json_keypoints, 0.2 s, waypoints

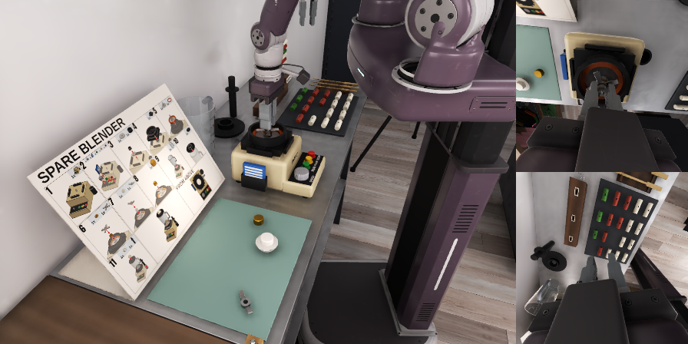R 212 -473 313, 0 0 -100, -99 -12 0, 22. L 341 -55 164, 0 1 -100, -43 -90 -1, 16. Base. Camera 348 817 632, 2 -81 -58, -100 -2 -1
{"right": {"points": [211.4, -472.9, 433.1, 232.7, -470.8, 313.1, 190.7, -476.0, 313.0]}, "left": {"points": [341.4, -55.6, 284.2, 333.1, -71.0, 164.1, 348.7, -38.1, 164.3]}, "base": [0.0, 0.0, 0.000]}

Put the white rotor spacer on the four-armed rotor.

{"right": {"points": [211.4, -472.9, 432.7, 232.7, -470.8, 312.7, 190.7, -476.0, 312.7]}, "left": {"points": [341.1, -55.5, 279.2, 336.3, -63.6, 159.1, 345.0, -45.4, 159.2]}, "base": [0.0, 0.1, 0.000]}
